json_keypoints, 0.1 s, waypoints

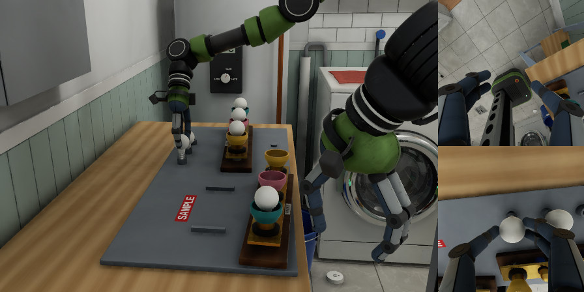R 632 -174 84, 0 0 -100, 0 -100 0, 37, tips 0 -26 145, 12 27 146, -12 28 147. L 277 485 191, 0 0 -100, 81 -59 0, 67, tips 0 43 145, 12 -42 147, -12 -41 147. Base. Camera 373 971 470, 12 -94 -33, -99 -13 -1
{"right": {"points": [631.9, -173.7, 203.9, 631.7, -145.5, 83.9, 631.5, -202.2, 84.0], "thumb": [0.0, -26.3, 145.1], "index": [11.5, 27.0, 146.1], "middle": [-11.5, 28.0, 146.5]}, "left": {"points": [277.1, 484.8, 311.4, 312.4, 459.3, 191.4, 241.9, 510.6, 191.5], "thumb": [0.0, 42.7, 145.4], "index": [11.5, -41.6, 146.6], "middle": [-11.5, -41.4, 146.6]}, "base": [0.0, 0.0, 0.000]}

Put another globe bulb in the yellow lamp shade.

{"right": {"points": [631.7, -173.7, 223.9, 631.8, -152.7, 103.9, 631.3, -195.0, 104.0], "thumb": [0.0, -19.6, 143.4], "index": [11.5, 22.3, 145.8], "middle": [-11.5, 22.2, 145.4]}, "left": {"points": [277.9, 484.8, 331.4, 312.4, 459.0, 211.2, 241.9, 511.0, 211.7], "thumb": [0.0, 43.0, 145.4], "index": [11.5, -42.0, 146.7], "middle": [-11.5, -41.7, 146.6]}, "base": [-0.1, -0.2, 0.000]}
